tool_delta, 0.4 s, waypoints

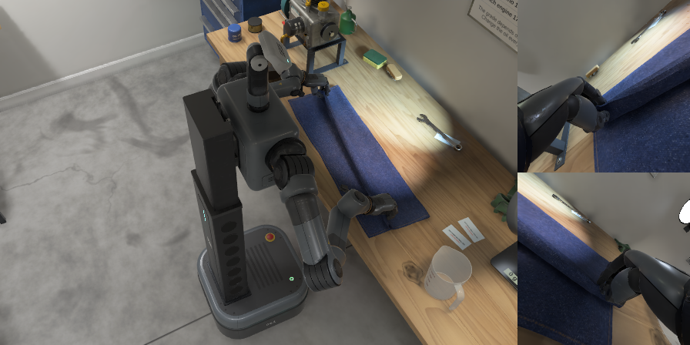R 421 1536 987, 25 97 8, 91 -26 34, 0, tips 15 48 119, 24 57 124, 6 59 124, -13 54 121. L 247 1537 1582, 23 97 10, -90 25 -34, 0, tips 18 -46 120, 25 -59 124, 6 -55 124, -13 -52 121. Base. Camera 1577, -1 80 61, 100 2 0

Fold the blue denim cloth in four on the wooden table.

R501499501500500500500t506523487i498481491m500491496r500500500 L499500501t503476486i498520491m500509496r500500500 B500500500
